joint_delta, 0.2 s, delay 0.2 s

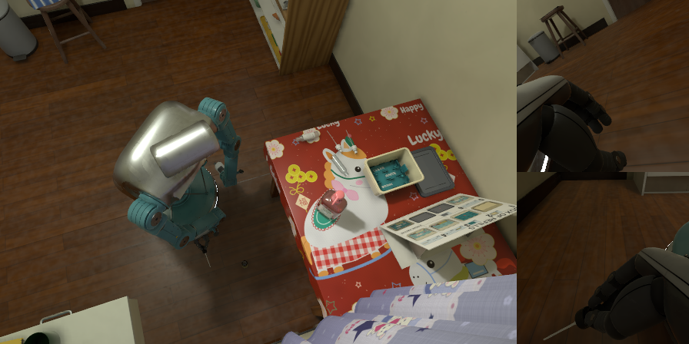R joints 37 4 -80 55 14 -100 -120, 300 -199 273, 38 -51 -77, -88 -46 -13, 4, tips 16 36 124, 21 54 126, 4 55 125. L joints 35 12 -90 39 50 -71 -145, 150 275 190, -10 26 -96, 93 -32 -18, 36, tips 15 -21 124, 21 -72 126, 4 -72 125. Torso joints 20. Base. Camera 648 -344 2061, -15 35 -93, 89 45 3

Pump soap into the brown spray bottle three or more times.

R500500500500500500500496t501513496i499492497m501493497 L500501500501500500500500t500500500i500500499m500500500 B491522370
